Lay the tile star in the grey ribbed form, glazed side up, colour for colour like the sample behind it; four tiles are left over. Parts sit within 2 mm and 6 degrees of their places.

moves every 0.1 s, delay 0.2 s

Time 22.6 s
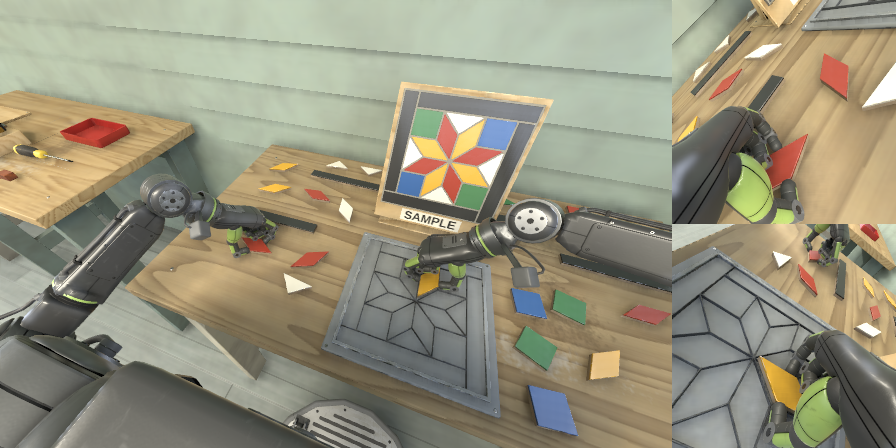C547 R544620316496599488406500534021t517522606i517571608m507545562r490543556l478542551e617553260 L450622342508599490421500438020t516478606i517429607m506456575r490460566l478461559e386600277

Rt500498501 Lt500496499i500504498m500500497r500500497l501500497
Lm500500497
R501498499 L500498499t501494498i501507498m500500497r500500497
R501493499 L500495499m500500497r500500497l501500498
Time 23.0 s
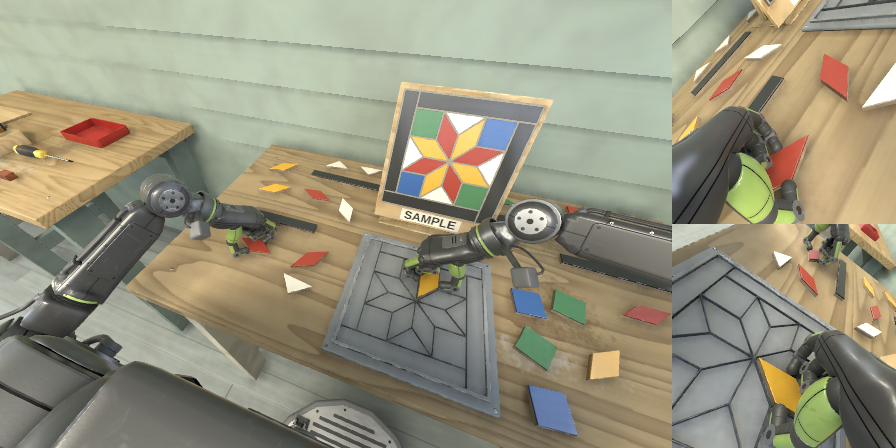C547 R544620316496599488406500534023t516521606i517573608m507545562r490543556l478542551e617553260 L450622342508599490421500438019t516478606i517431607m506456573r490460565l479461558e386600277

R503488499i500499500m500498512r500497510l501497509 L501492499t500494498m500500497l501500498
R511486502501505500500t500503499i500497499m500498511l501497508 L501487499m500500497r500500497l500500498
R521487506500511500500t500503500i500499500m500499510r500498509l501498507e508488486 L502485499m500500497r500500497l500500498
R534487510500517500500t500503499i500497499r500500503 L512487499500498500500
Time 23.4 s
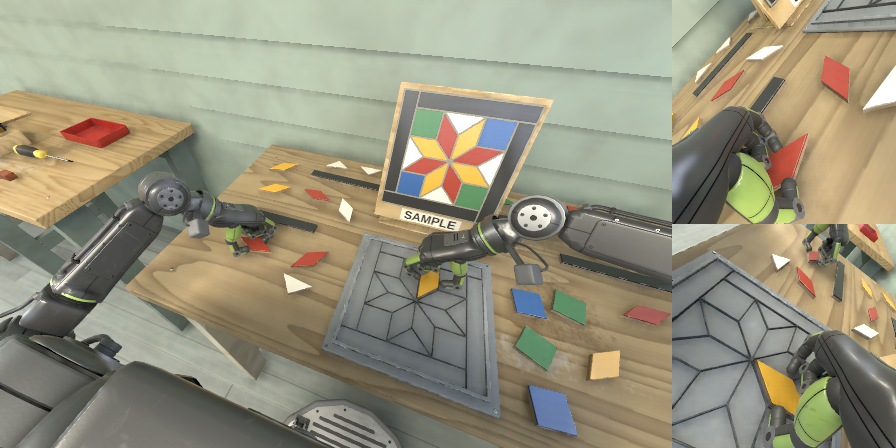C547 R544618316496599488406500534024t516519607i517572608m507544564r490542557l478541552e617552260 L450620342508599490421500438018t517477606i517431607m506456569r490460562l479461555e386600277

R544487514500523500500t500501500i500501500 L524490498500495500500m500500497r500499497l500499498
R551486516500527500500 L538489497500493500500e515505523
R555484518500529500500 L549488497500491500500e525509531
R556482519501529500500 L557491497501489500500m500499498r499499499l500499499e536514536
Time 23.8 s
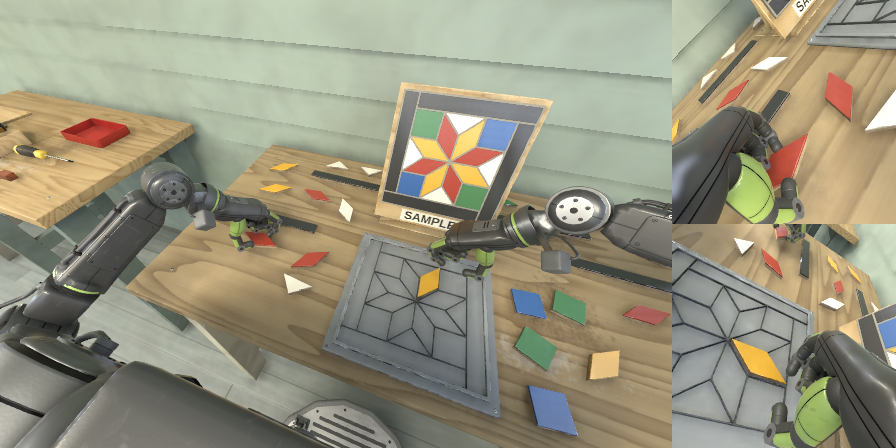C547 R558613321493599490417500556019t516523606i517570607m507543574r490540566l479539559e621548252 L456616342508599490423500436018t517477607i517431608m506456566r490460559l479460553e387598281

R556482518500529500500 L561495496501488500500e547519536
R555483517500529500500 L562497492500488500500e555520533
R554484518500529500500 L560497487500488500500r500498499l500499499e559518528
R553491522500529500500 L554498475501488500500
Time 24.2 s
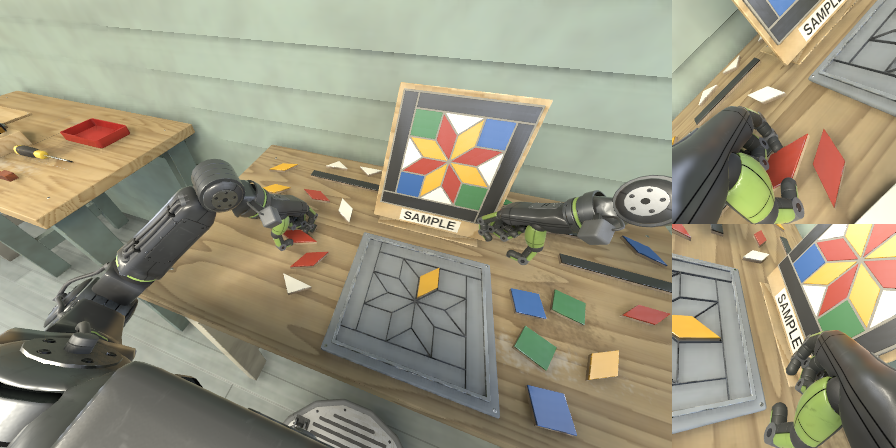C547 R582606330489599493449500586020t516522606i517571607m507543574r490540566l479539559e624544242 L479613341509599492434500424018t517477607i517431608m506455563r490459557l478459552e401604296

R488503497500494500500 L499501501500500500500 B500500499
hold
R483502492
hold
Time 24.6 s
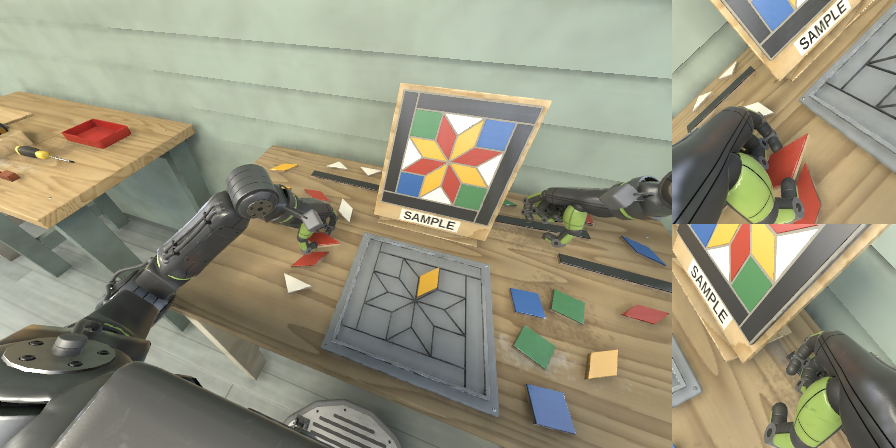C547 R594603335487599496472500596020t516522606i517572607m507543574r490540566l479539559e624543241 L488613340509599492440499420019t517477607i517431608m506455563r490457556l478458551e410607301

hold
hold
Le495494502
Le492491503
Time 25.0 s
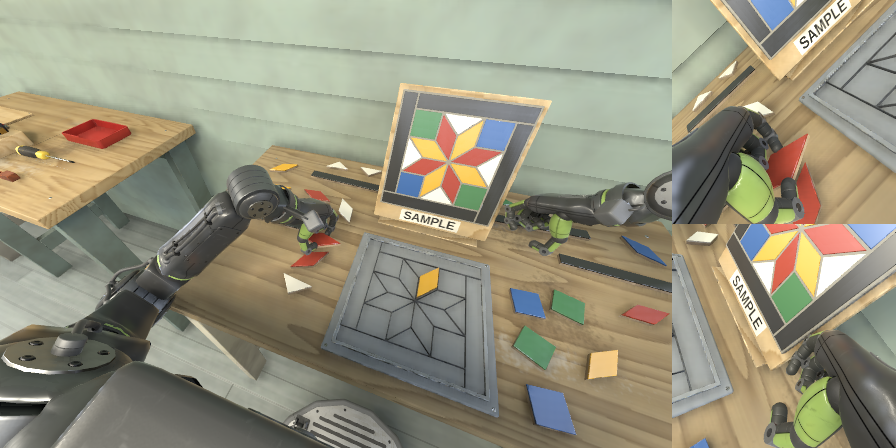C547 R591603333488599495465500594020t516522606i517572607m507543574r490540566l479539559e625544241 L488613340509599492440499420019t517477607i517431608m506455563r490457556l478458551e410607302

Le492491503
hold
L499498499
hold
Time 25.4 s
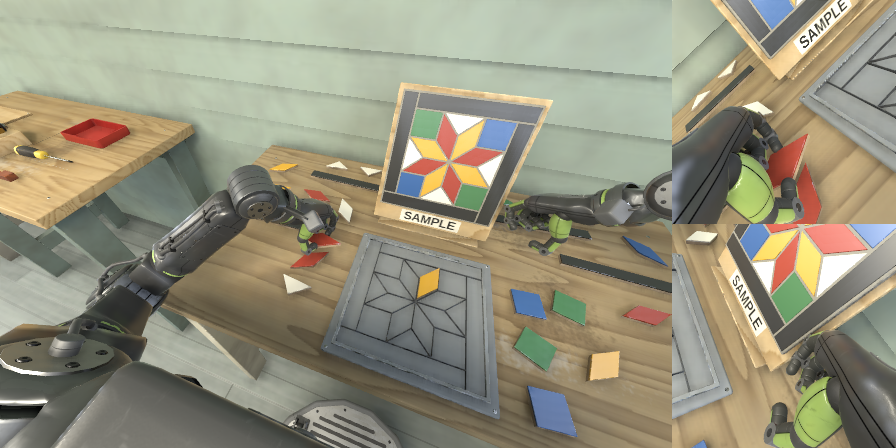C547 R590603333488599495465500594020t516522606i517572607m507543574r490540566l479539559e625544240 L488614339509599492440499420019t517477607i517431608m506455563r490457556l478458551e408604302

hold
Le498497501
L500499499e489485505
Le482474509
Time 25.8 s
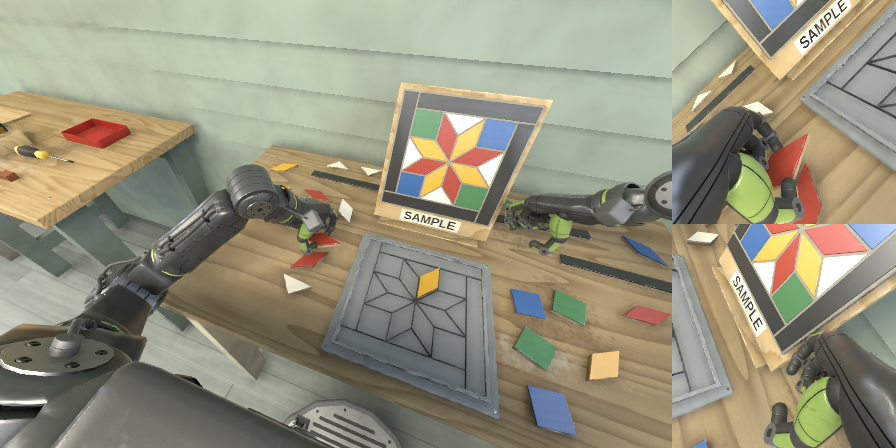C547 R591603333488599495465500594020t516522606i517572607m507543574r490540566l479539559e625544240 L488613339509599492440499420019t517477607i517431608m506455563r490457556l478458551e407604302

Le481469509
Le483469508
Le486470507
Le488471507
